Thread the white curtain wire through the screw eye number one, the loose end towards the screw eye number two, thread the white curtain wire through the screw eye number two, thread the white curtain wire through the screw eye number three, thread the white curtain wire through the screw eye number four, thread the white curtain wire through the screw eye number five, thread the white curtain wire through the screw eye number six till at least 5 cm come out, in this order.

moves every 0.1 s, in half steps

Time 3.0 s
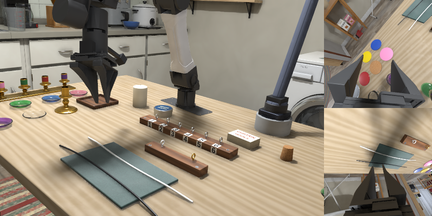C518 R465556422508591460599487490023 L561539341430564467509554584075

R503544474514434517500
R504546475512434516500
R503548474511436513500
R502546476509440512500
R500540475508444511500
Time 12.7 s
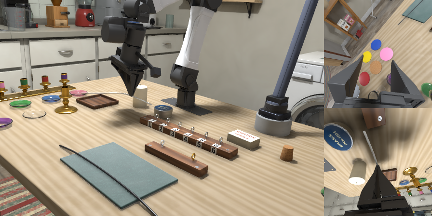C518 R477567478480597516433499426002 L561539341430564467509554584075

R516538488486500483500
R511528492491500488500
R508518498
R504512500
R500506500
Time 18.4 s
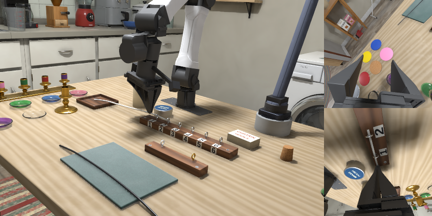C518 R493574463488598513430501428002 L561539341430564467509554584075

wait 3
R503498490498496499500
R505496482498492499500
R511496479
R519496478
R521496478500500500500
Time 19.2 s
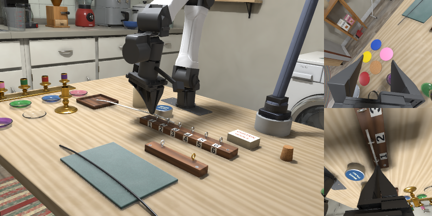C518 R494574460488598512433501426002 L561539341430564467509554584075

R519496478
hold
R503498495500500500519
hold
hold
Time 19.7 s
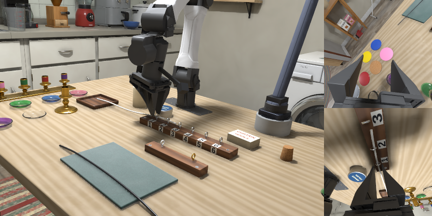C518 R497573458487598514432501426021 L561539341430564467509554584075

hold
hold
hold
R511500488500500496500
R519500481503500490500
R525500475503500486500
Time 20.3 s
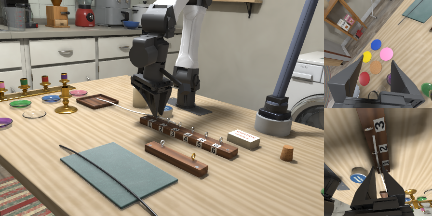C518 R499574457490598515433504426021 L561539341430564467509554584075

R527500471504502484500
R528502470504502484500
R529502468504500484500
R529502468504500484500
R531502469506502485500
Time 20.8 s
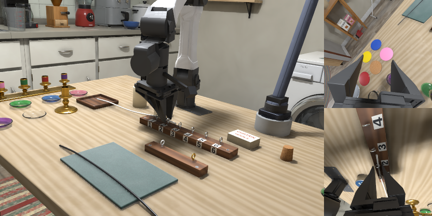C518 R506574450504598518434517427021 L561539341430564467509554584075

R528502474505502487500
R523502478504500489500
hold
R504500493499500497500
hold
R501498498500500500479
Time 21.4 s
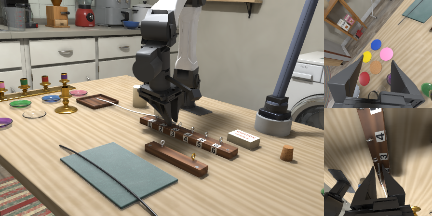C518 R510575447510597520435522428021 L561539341430564467509554584075

hold
hold
hold
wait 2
R506506497501500498500
R512510495
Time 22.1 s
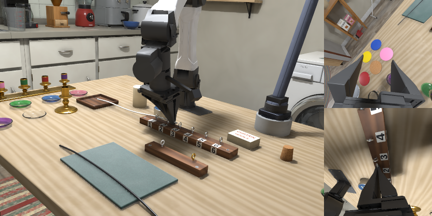C518 R510575446510597521435522428002 L561539341430564467509554584075

R515508490
R517502486
R519500483
R518500480
hold
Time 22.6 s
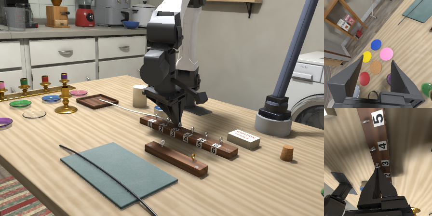C518 R513575444510597521435523428002 L561539341430564467509554584075

R504498493
R501498494498500499500
hold
hold
R504498493498500499510
R504498493498500499509
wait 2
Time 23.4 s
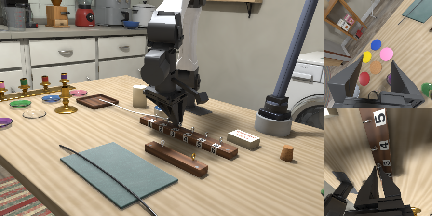C518 R514575445510597522435524428011 L561539341430564467509554584075

R490500497
R478496511
R471494523496500503500
R470494525
R478496515
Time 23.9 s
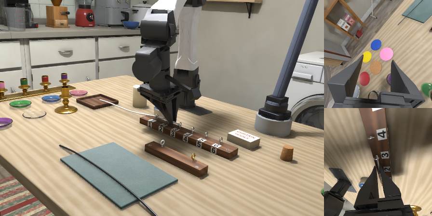C518 R509574448510597521435522428011 L561539341430564467509554584075

R489498503497500501500
R491500500499502502500
hold
hold
R495500502501500503489
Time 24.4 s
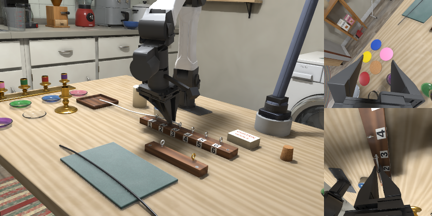C518 R509574448511597520435522428010 L561539341430564467509554584075

hold
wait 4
R503498499
R511498492504498505500
R517496486504498502500
R521496478
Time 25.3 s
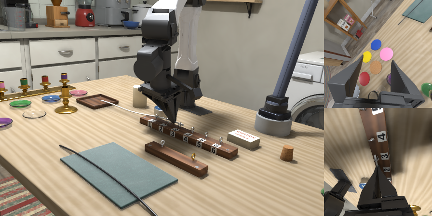C518 R511574446510597521435522427001 L561539341430564467509554584075

R521496478501502498500
R520498479
R512498486498500499500
R507496492498498499519
hold
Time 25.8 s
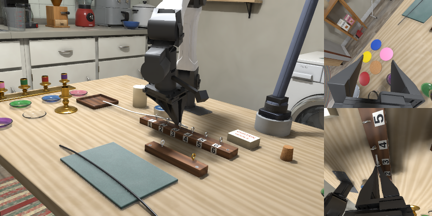C518 R513574444509597523435523428018 L561539341430564467509554584075

hold
hold
R503498490496500500500
hold
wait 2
R494500499496500500490
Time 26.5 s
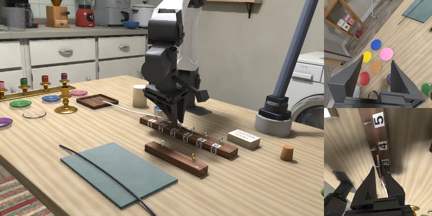C518 R514574444509597522435522428020 L561539341430564467509554584075

R486502504
R485502510494500499500
R485502510
hold
R496500503500500500500
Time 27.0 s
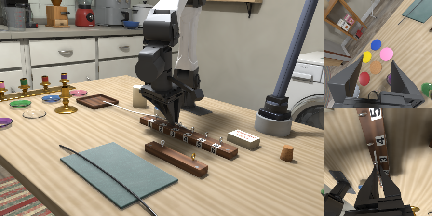C518 R511575445510598520435521427010 L561539341430564467509554584075

hold
R499500502500500500489
hold
hold
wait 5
R508498498501500498500
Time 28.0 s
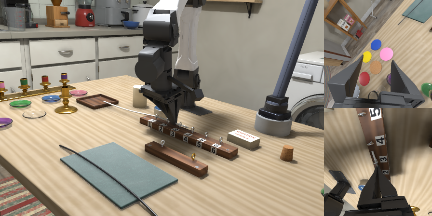C518 R511575445510598520435521427002 L561539341430564467509554584075

R517496493504500497500
R520496488
R519498483
R511498488
R504498493498500499519
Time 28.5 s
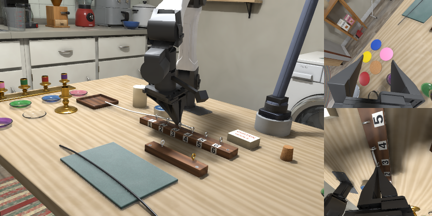C518 R513574444510597522435523428002 L561539341430564467509554584075

hold
hold
hold
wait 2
R499490493496500500500
R497480494494498499500
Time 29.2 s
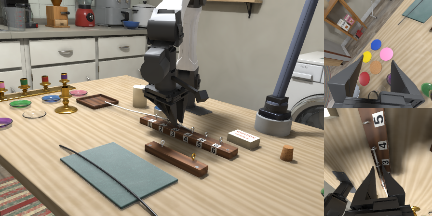C518 R513574444510597522435523428021 L561539341430564467509554584075

R493468492491486500500
R490462490486472501500
R490460485477450504500
R495462484471430503500
R500464484470412502500
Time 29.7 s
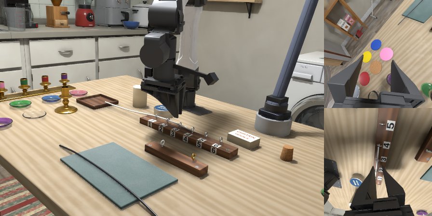C518 R512566442504599510468510406021 L561539341430564467509554584075

R503468486470404500500
R505480487478400499500
R505490487485396499500
R504496489493396501500
R503502490499396502500
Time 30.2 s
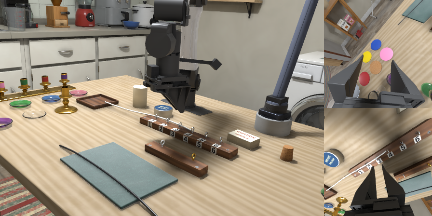C518 R513563440502600499552498415021 L561539341430564467509554584075

R503504490499396502500
R505502487497398501500
R509502484496396500500
R512502482491398500500
R512504486483398498500
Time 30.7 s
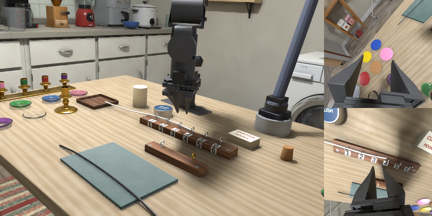C518 R515564438503600497599496486021 L561539341430564467509554584075

R508504493473402495500
R504506500464408492500
R502508501455412487500
R503508499454420484500
R502508501460430485500
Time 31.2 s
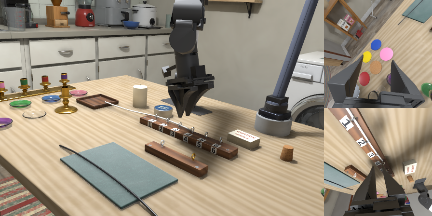C518 R516566437523594474581496559021 L561539341430564467509554584075

R504506500470448488500
R504504500481468492500
R503500499490484497500
R500500500
hold
hold
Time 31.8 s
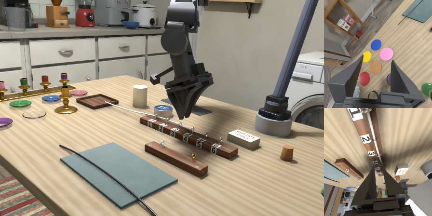C518 R516567437533590470567500574021 L561539341430564467509554584075

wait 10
R502508505500500500500
R501518510
R500528512502500501500
R502532508502500501500
R502530505
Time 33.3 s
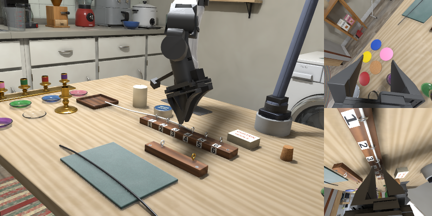C518 R517571439533590471567500574021 L561539341430564467509554584075

R501528503
R500518500
R498506499500500500500
hold
R502502501500500500479
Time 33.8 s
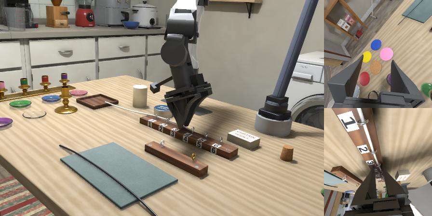C518 R517574438532590470567500574021 L561539341430564467509554584075

hold
R500502500
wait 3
R502490496
R506482494
R511486483
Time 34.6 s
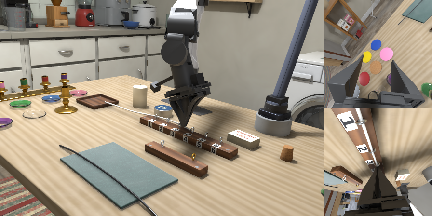C518 R517573439533590471567499574001 L561539341430564467509554584075

R519494474
R523498467
R524496468
R518496480497498501500
R512496491
